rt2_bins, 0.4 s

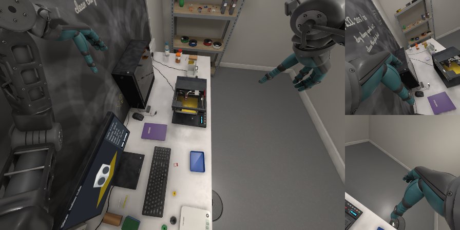R 558 -293 701, 9 7 -99, 14 -99 -6, 96, tips 15 -12 123, 21 106 124, 4 106 125, -13 107 122. L 557 325 718, 8 -10 -99, -98 -16 -6, 96, tips 15 12 123, 21 -106 124, 4 -106 125, -13 -107 122. Base. Camera 225 10 973, 49 8 -87, 16 -99 0

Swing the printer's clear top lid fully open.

0 128 128 128 128 128 128 0 128 128 128 128 128 128 128 128 128 128 128 128 128 128 128 128 128 128 0 128 128 128 128 128 128 128 128 128 128 128 128 128 123 127
